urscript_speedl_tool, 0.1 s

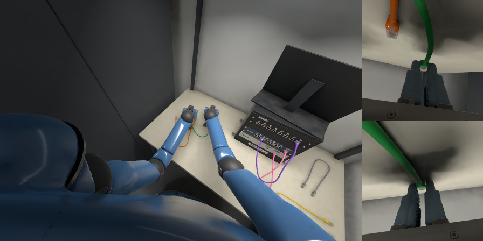R 228 723 620, 25 62 74, -95 0 32, 13. L 76 701 601, 19 62 77, -97 0 23, 11. Base. Camera 742, 0 81 59, 100 0 0

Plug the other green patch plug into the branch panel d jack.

speedl(in_tool([0.009, 0.000, 0.011, 0.00, 0.00, 0.00]), a=5) # right
rq_move(226) # right
speedl(in_tool([0.000, 0.000, 0.000, 0.00, 0.00, 0.00]), a=5) # left
rq_move(240) # left
set_base([0.000, 0.000, 0.00])
